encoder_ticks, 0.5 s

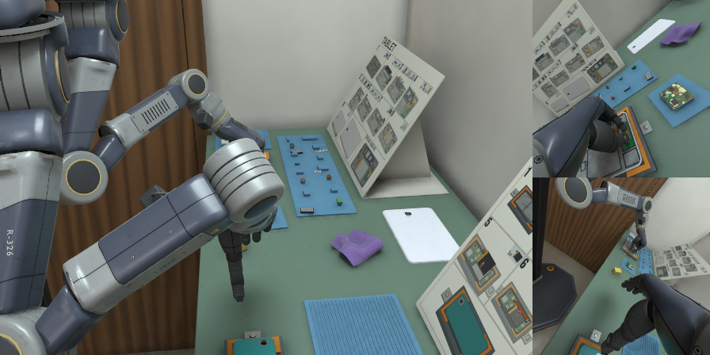R joints 82 34 -74 116 80 -105 -61, 318 -186 115, 0 9 -100, 3 100 9, 96, tips 15 -12 123, 21 106 124, 4 106 125, -13 107 122, -28 104 102. L joints 81 -32 -45 129 2 -76 -42, 348 247 38, 0 0 -100, -100 -6 0, 0, tips 13 -37 125, 17 -55 126, 6 -45 63, -10 -43 56, -22 -42 51. Torso joints 582. Base. Camera 324 -816 559, 5 90 -44, 100 -7 -3
2986,2429,1203,3365,2963,857,1349,96,15,-12,123,21,106,124,4,106,125,-13,107,122,-28,104,102,2968,1685,1532,3513,2069,1181,1567,0,13,-37,125,17,-55,126,6,-45,63,-10,-43,56,-22,-42,51,582,0,0,2048

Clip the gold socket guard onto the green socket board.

2986,2429,1202,3365,2963,857,1349,96,15,-12,123,21,106,124,4,106,125,-13,107,122,-28,104,102,2966,1682,1536,3509,2068,1188,1566,0,15,-45,123,18,-48,124,6,-44,65,-10,-42,58,-21,-41,53,582,0,0,2048
